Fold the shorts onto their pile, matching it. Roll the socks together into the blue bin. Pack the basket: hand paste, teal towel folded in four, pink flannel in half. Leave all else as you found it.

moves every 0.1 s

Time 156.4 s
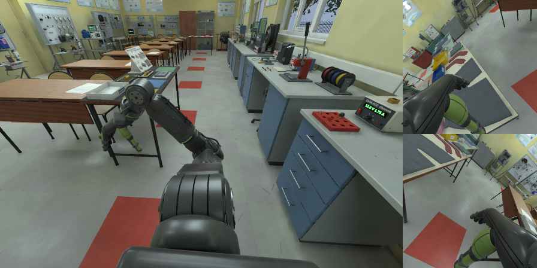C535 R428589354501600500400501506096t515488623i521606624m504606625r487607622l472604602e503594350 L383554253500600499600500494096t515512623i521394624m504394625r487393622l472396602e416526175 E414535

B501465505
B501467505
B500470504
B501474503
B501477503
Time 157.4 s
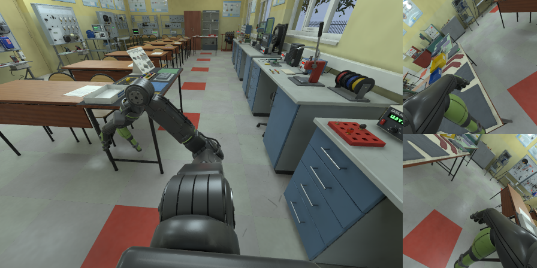C535 R428589354501600500400501506096t515488623i521606624m504606625r487607622l472604602e502594351 L383553253500600499600500494096t515512623i521394624m504394625r487393622l472396602e416526176 E414535

B500495501
hold
B500497502
B500494507
B501489513
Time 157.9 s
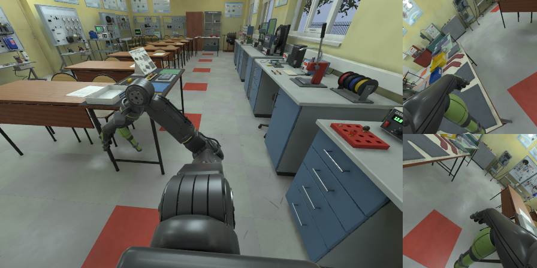C535 R428589354501600500400501506096t515488623i521606624m504606625r487607622l472604602e503594352 L383554253500600500600500494096t515512623i521394624m504394625r487393622l472396602e416526178 E414535

B501485518
B500480523
B500476528
B501472534
B501468538
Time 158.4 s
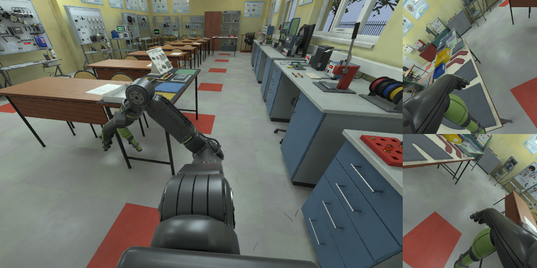C535 R428589354501600500400501506096t515488623i521606624m504606625r487607622l472604602e504595351 L383553254500600499600500494096t515512623i521394624m504394625r487393622l472396602e415526178 E414535

B501464543
B502460546
B502456552
B502454555
B503451558
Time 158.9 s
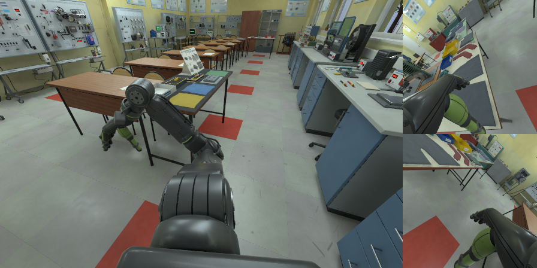C535 R428589354501600500400501506096t515488623i521606624m504606625r487607622l472604602e505594349 L383553254500600499600500494096t515512623i521394624m504394625r487393622l472396602e414526177 E414535

B503449561
B503446564
B504444566
B504441569
B504441571
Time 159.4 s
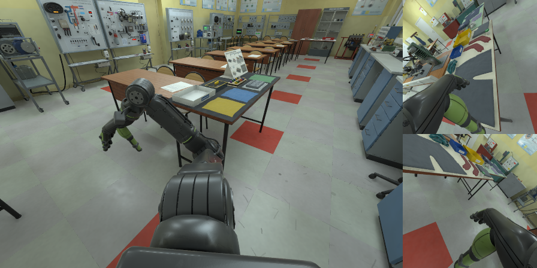C535 R428589354501600500400501506096t515488623i521606624m504606625r487607622l472604602e505594349 L383553253500600499600500494096t515512623i521394624m504394625r487393622l472396602e414526177 E414535

B504439573
B504438573
B504438574
B504438574
B505438574
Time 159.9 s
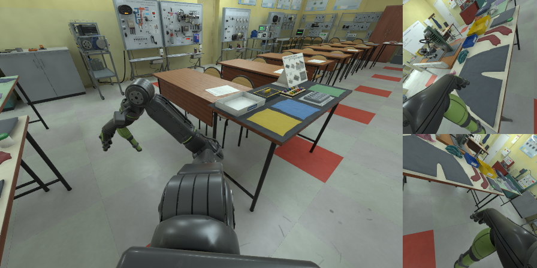C535 R428589354501600500400501506096t515488623i521606624m504606625r487607622l472604602e505594349 L383553253500600500600500494096t515512623i521394624m504394625r487393622l472396602e414526177 E414535

B504439572
B504440571
B504441570
B504443569
B503444567
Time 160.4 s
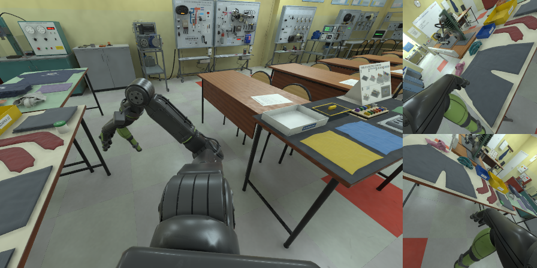C535 R428589354501600500400501506096t515488623i521606624m504606625r487607622l472604602e505594349 L383553253500600499600500494096t515512623i521394624m504394625r487393622l472396602e414526176 E414535

B503446564
B503448561
B503451558
B502454554
B502458550
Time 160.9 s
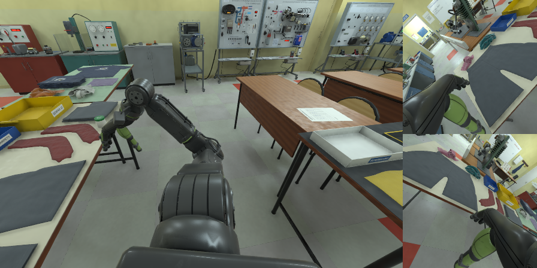C535 R428589354501600500400501506096t515488623i521606624m504606625r487607622l472604602e504594349 L383553253500600499600500494096t515512623i521394624m504394625r487393622l472396602e415526176 E414535

B502462546
B502465542
B501468537
B501472532
B500478527
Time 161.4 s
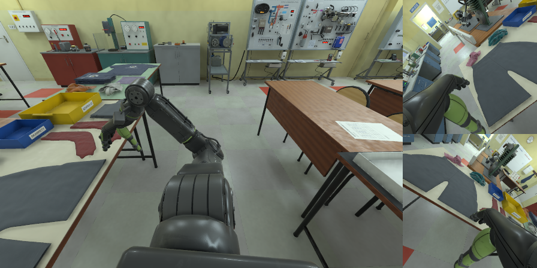C535 R428589354501600500400501506096t515488623i521606624m504606625r487607622l472604602e503594350 L383553253500600499600500494096t515512623i521394624m504394625r487393622l472396602e415526176 E414535

B500482522
B500486517
B500490512
B500495506
B501497502
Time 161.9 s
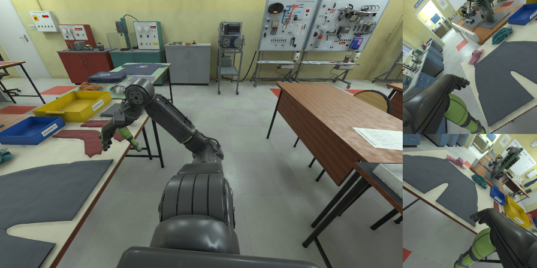C535 R428589354501600500400501506096t515488623i521606624m504606625r487607622l472604602e502594351 L383554253500600499600500494096t515512623i521394624m504394625r487393622l472396602e416526177 E414535

B502494500
B503487500
B505479499
B508472499
B509466500
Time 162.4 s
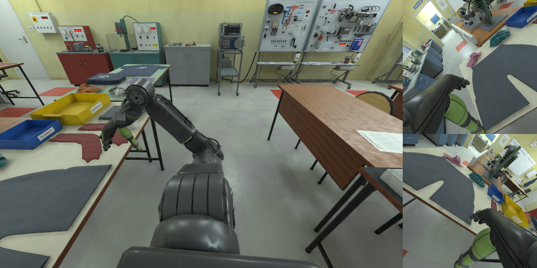C535 R428589355501600500400501506096t515488623i521606624m504606625r487607622l472604602e503595351 L383553254500600500600500494096t515512623i521394624m504394625r487393622l472396602e416526177 E414535

B511460500
B512455500
B513450499
B514447499
B515445499
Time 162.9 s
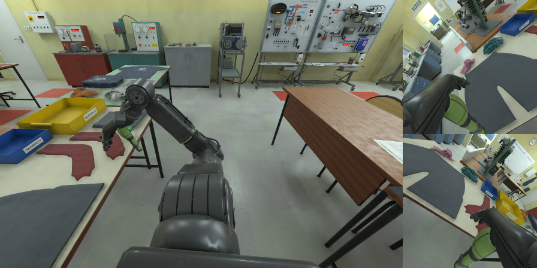C535 R428589354501600500400501506096t515488623i521606624m504606625r487607622l472604602e503595349 L383553254500600499600500494096t515512623i521394624m504394625r487393622l472396602e416526175 E414535

B516443500
B516441500
B516441499
B516441499
B515443499
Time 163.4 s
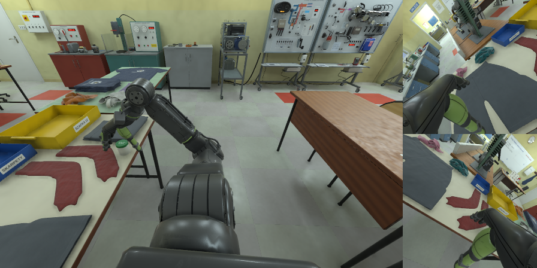C535 R428589354501600500400501506096t515488623i521606624m504606625r487607622l472604602e503594349 L383554253500600499600500494096t515512623i521394624m504394625r487393622l472396602e417526174 E414535

B514445500
B514448500
B513452500
B512457499
B510461499
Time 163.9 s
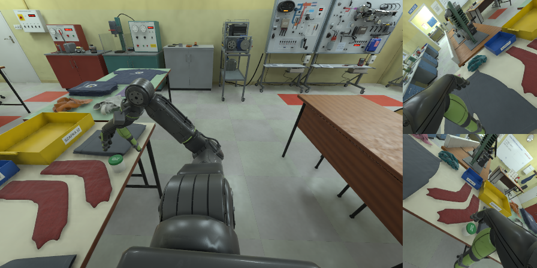C535 R428589354501600500400501506096t515488623i521606624m504606625r487607622l472604602e503594349 L383554253500600499600500494096t515512623i521394624m504394625r487393622l472396602e417526174 E414535

B509467499
B507474500
B505481500
B503488500
hold
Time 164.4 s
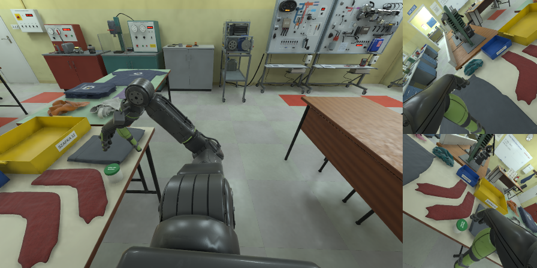C535 R428589353501600500400501506096t515488623i521606624m504606625r487607622l472604602e503594351 L383553253500600499600500494096t515512623i521394624m504394625r487393622l472396602e416526176 E414535

hold
hold
hold
hold
hold
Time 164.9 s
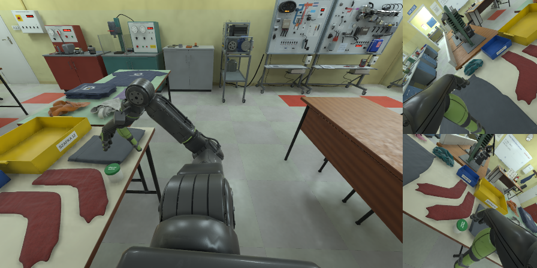C535 R428589354501600500400501506096t515488623i521606624m504606625r487607622l472604602e502594352 L383554253500600499600500494096t515512623i521394624m504394625r487393622l472396602e416526178 E414535

E513503
E538507
E570513
E602519
E627523
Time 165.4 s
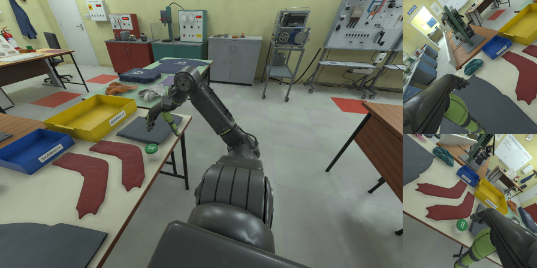C538 R470588370501600500407501537096t515488623i521606624m504606625r487607622l472604602e540593345 L396552288500600500593500464096t515512623i521394624m504394625r487393622l472396602e404525205 E432538

E644526
L500499498 E649527
R500498498 E643527
E626523
E600518
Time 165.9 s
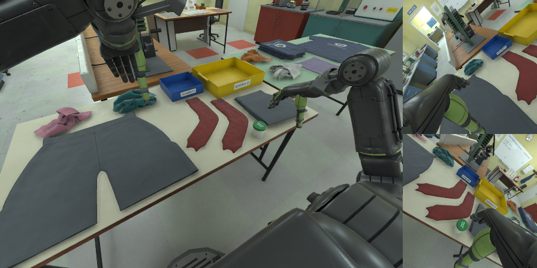C546 R574585352501600499457501590096t515488623i521606624m504606625r487607622l472604602e608590285 L464549342500600500543500410096t515512623i521394624m504394625r487393622l472396602e414522276 E475546

E565512
hold
hold
hold
hold
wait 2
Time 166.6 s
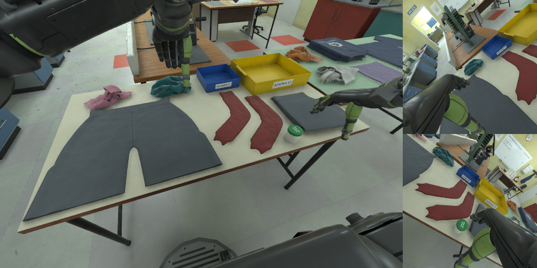C548 R593584337501600499473501596096t515488623i521606624m504606625r487607622l472604602e616590266 L483549346499600500527500404096t515512623i521394624m504394625r487393622l472396602e423521290 E485548

hold
B501501504
B505502513
B510504526
B515506539
